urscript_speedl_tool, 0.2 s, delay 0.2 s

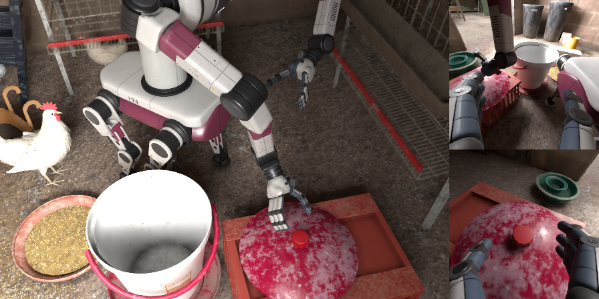R 202 1125 770, 41 61 -68, -77 -17 -62, 108, tips 0 -64 145, 23 62 147, 0 62 147, -23 62 147. L 186 908 1139, -60 38 -70, -76 0 65, 126, tips 0 76 145, 23 -74 147, 0 -74 147, -23 -74 147. Camera 1523, -2 72 69, 100 2 0

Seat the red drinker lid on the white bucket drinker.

speedl(in_tool([-0.008, -0.004, 0.025, 0.00, 0.00, 0.00]), a=5) # right
rq_move(56) # right
set_thumb([0.000, 0.045, 0.002]) # right
set_index([0.000, -0.041, -0.003]) # right
set_middle([0.000, -0.047, -0.002]) # right
set_ring([0.000, -0.041, -0.003]) # right
speedl(in_tool([0.000, 0.000, 0.000, 0.00, 0.00, 0.00]), a=5) # left
rq_move(0) # left
set_thumb([0.000, 0.000, 0.000]) # left
set_index([0.000, 0.000, 0.000]) # left
set_middle([0.000, 0.000, 0.000]) # left
set_ring([0.000, 0.000, 0.000]) # left
